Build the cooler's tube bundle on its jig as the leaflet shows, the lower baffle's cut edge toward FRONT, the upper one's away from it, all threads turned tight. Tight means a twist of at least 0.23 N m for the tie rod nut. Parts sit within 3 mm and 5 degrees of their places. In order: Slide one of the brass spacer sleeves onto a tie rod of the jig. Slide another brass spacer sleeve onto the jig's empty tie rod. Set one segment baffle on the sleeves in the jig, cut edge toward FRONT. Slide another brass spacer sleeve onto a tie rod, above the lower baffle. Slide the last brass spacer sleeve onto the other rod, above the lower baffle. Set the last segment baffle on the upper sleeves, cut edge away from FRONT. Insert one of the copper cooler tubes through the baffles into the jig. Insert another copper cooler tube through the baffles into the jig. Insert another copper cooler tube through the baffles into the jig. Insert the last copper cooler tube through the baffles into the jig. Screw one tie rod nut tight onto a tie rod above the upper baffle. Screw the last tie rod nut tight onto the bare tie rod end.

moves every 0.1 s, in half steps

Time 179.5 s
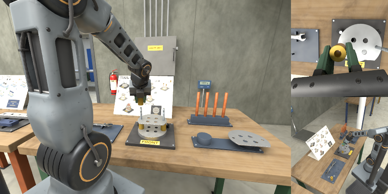C517 R491550403499585553600499503028e457472308

R500518500
R500518500
R500518500
R500520500
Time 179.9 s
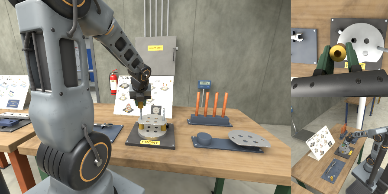C517 R491555403500585553600499503028e458472309

R500526500
R500534500
R500546500
R501552498
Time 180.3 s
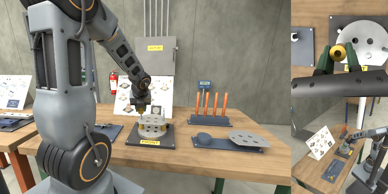C517 R491563403500585553600498503028e460472313

R500546500
R500534500
R500522500
R501514498
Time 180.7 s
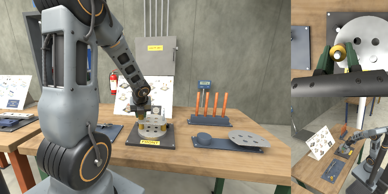C517 R491570403500585553600498502028e462472318

hold
hold
R500502500
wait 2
R500502500498500499517
